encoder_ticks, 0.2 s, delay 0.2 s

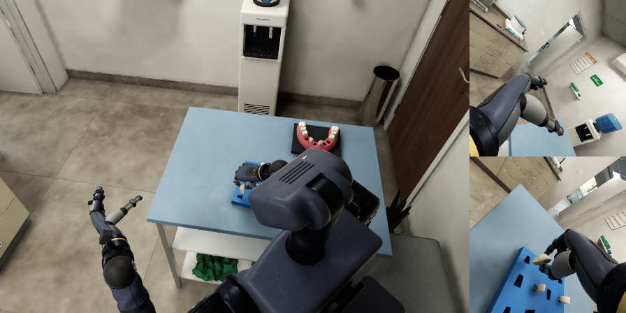R joints 0 13 0 128 23 -80 -25, 475 -213 941, 25 -11 -96, 83 54 15, 8, tips 15 29 124, 16 61 125, 7 44 68, -10 40 60, -21 40 54. L joints 11 18 15 139 40 -66 87, 511 217 1228, 58 -81 -5, -81 -58 5, 96, tips 15 12 123, 21 -106 124, 4 -106 125, -13 -107 122, -28 -104 102. Torso joints 766. Base. Camera -101 321 1997, 50 -43 -75, -64 -77 1
2050,2199,2049,3504,2313,1139,1767,8,15,29,124,16,61,125,7,44,68,-10,40,60,-21,40,54,2177,2254,2213,3634,2499,1297,3033,96,15,12,123,21,-106,124,4,-106,125,-13,-107,122,-28,-104,102,766,0,0,2048

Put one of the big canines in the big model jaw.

2043,2264,2192,3514,2415,1104,1757,0,17,47,118,18,44,119,7,44,65,-10,40,58,-21,40,53,2177,2255,2214,3633,2500,1297,3033,96,15,12,123,21,-106,124,4,-106,125,-13,-107,122,-28,-104,102,765,0,0,2048
